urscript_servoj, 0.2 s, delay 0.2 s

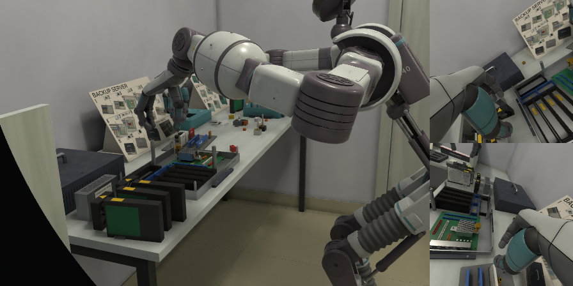R joints 114 34 -77 91 99 -63 -12, 772 17 922, -15 7 -99, 39 92 1, 8, tips 22 38 153, 24 78 154, 9 54 93. L joints 144 93 -96 127 77 -71 35, 591 459 1016, 1 0 -100, -100 1 -1, 63, tips 22 -17 153, 30 -99 154, 6 -100 154. Torso joints 338. Base. Camera -33 1528 1325, 38 -88 -29, -92 -39 -4
servoj([1.9945, 0.5997, -1.3505, 1.5863, 1.7294, -1.0918, -0.2009]) # right
rq_move(238) # right
set_thumb([0.022, 0.038, 0.153]) # right
set_index([0.024, 0.078, 0.154]) # right
set_middle([0.009, 0.054, 0.093]) # right
servoj([2.5088, 1.6316, -1.6779, 2.2085, 1.3395, -1.2373, 0.6076]) # left
rq_move(121) # left
set_thumb([0.022, -0.017, 0.153]) # left
set_index([0.030, -0.099, 0.154]) # left
set_middle([0.006, -0.100, 0.154]) # left
set_torso([0.338])
set_base([0.000, 0.000, 0.0000])

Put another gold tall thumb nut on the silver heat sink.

servoj([1.9589, 0.4610, -1.2948, 1.2197, 1.9882, -1.3879, -0.5905]) # right
rq_move(237) # right
servoj([2.5088, 1.6320, -1.6781, 2.2080, 1.3402, -1.2365, 0.6071]) # left
set_thumb([0.021, -0.017, 0.153]) # left
set_index([0.031, -0.099, 0.154]) # left
set_base([0.000, 0.000, 0.0002])
